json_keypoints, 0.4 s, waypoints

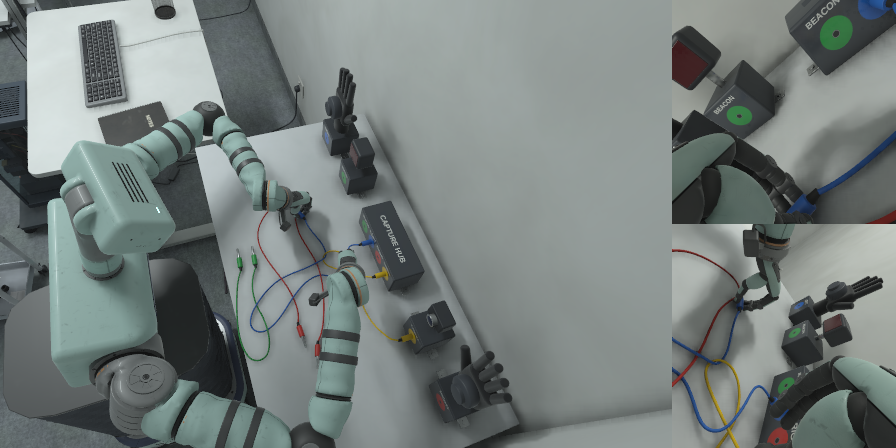R 567 -75 930, 25 0 -97, 28 96 7, 23, tips 13 22 104, 18 57 106, 3 57 106. L 524 181 821, 4 2 -100, -93 -37 -4, 8, tips 13 -26 105, 18 -48 105, 3 -47 105. Base. Camera 330 -428 1872, 23 45 -86, 94 -32 8
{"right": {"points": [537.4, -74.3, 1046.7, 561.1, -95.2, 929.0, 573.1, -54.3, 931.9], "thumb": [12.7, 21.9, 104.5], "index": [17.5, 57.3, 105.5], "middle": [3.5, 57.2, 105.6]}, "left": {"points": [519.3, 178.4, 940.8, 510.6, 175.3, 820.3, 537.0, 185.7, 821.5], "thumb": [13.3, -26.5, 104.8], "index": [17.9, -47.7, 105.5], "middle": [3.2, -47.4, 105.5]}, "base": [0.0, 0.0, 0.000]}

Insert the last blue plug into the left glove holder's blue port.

{"right": {"points": [536.4, -74.5, 1047.4, 560.3, -95.4, 929.7, 572.3, -54.4, 932.6], "thumb": [12.6, 22.0, 104.5], "index": [17.5, 57.5, 105.5], "middle": [3.4, 56.9, 105.5]}, "left": {"points": [514.5, 176.9, 992.1, 513.3, 176.9, 871.7, 531.9, 184.2, 873.2], "thumb": [15.4, -49.0, 96.7], "index": [16.9, -35.5, 99.7], "middle": [4.1, -38.1, 101.4]}, "base": [0.2, 0.0, 0.000]}
